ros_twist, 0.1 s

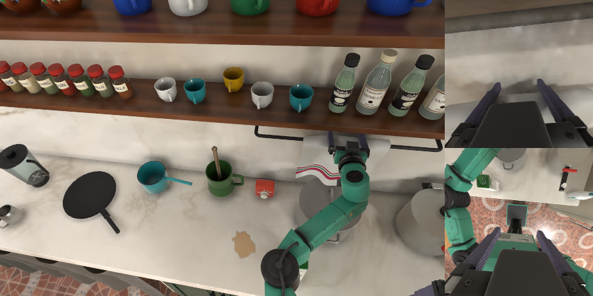R 270 -21 1508, 0 0 -100, 0 -100 0, 80. L 770 69 1369, 98 0 -21, 0 -100 0, 80. Camera 140 282 2076, 58 19 -79, 18 -98 -10

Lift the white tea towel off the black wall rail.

right_twist: {linear: {x: 0.005, y: -0.001, z: -0.001}, angular: {x: 0.00, y: 0.00, z: 0.00}}
right_gripper: {position: 0.080}
left_twist: {linear: {x: -0.061, y: -0.004, z: 0.009}, angular: {x: 0.00, y: 0.00, z: 0.00}}
left_gripper: {position: 0.080}
